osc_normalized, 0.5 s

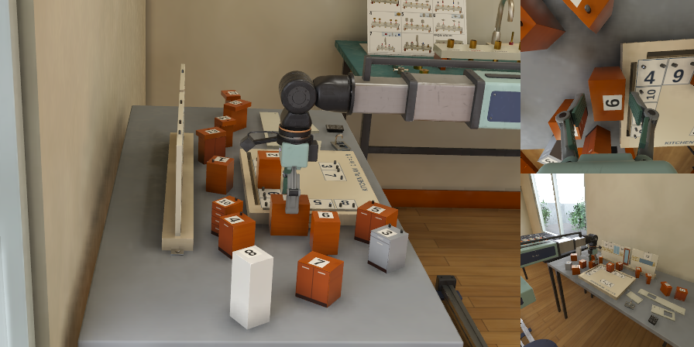R 701 -9 41, 0 0 -100, -1 -100 0, 70. Camera 896 1551 717, -8 -93 -37, -100 6 5

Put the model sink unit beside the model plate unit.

[0.000, 0.000, -0.025, 0.000, 0.000, 0.000, 0.37]
